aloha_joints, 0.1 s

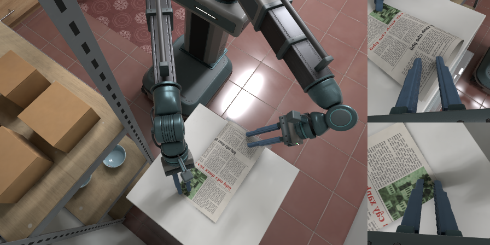R joints -42 192 193 7 -58 166, 705 462 330, 32 43 -84, 81 -59 0, 16. L joints 59 97 97 46 -104 76, 470 543 369, 47 -57 -68, -78 -63 -1, 23. Torso joints 607. Camera 756 479 1049, -29 -19 -94, -59 81 2
[1.024, 0.097, 0.097, 0.798, -1.814, 1.328, 0.29, -0.738, 0.192, 0.193, 0.128, -1.018, 2.900, 0.20, 0.607]

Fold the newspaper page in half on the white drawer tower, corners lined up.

[1.009, 0.072, 0.072, 0.828, -1.747, 1.408, 0.29, -0.738, 0.193, 0.195, 0.125, -1.033, 2.901, 0.20, 0.606]
